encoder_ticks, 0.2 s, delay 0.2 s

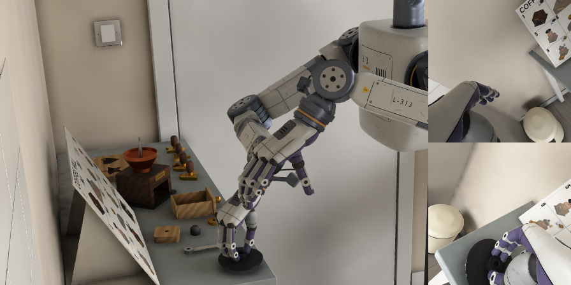R joints 62 7 -85 93 30 -74 63, 512 128 35, 0 0 -100, 91 42 0, 19, tips 15 30 124, 24 65 125, 7 63 125, -10 40 63, -21 39 57. L joints 72 82 -55 117 75 -76 35, 501 382 271, 0 0 -100, -100 0 0, 96, tips 15 12 123, 21 -106 124, 4 -106 125, -13 -107 122, -28 -104 102. Torso joints 682. Camera 842 1465 747, -20 -93 -31, -97 23 -6
2758,2127,1079,3103,2391,1206,2767,19,15,30,124,24,65,125,7,63,125,-10,40,63,-21,39,57,2870,2977,1420,3382,2897,1183,2448,96,15,12,123,21,-106,124,4,-106,125,-13,-107,122,-28,-104,102,682

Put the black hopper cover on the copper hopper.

2819,2207,1148,3195,2481,1150,2719,4,16,46,119,23,57,123,6,55,122,-10,40,59,-21,40,53,2870,2977,1420,3382,2896,1183,2449,96,15,12,123,21,-106,124,4,-106,125,-13,-107,122,-28,-104,102,682
